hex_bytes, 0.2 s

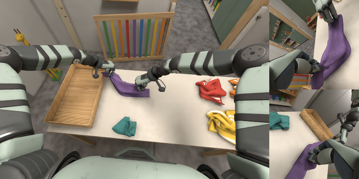R 35 581 363, -1 100 0, -99 -1 10, 0, tips 12 34 105, 19 43 106, 2 41 105, -11 39 102. L -144 580 469, 0 100 1, -84 0 -54, 0, tips 14 -33 106, 18 -45 106, 7 -42 106, -11 -39 102. Base. Head 5 58. Camera 686, 0 85 53, 100 0 0

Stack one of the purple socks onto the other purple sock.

7FF7A482E800800800FFF8008008008008008008008008008008008008397B9826800800800FFF800800800800800800800800800800800800800800800800800
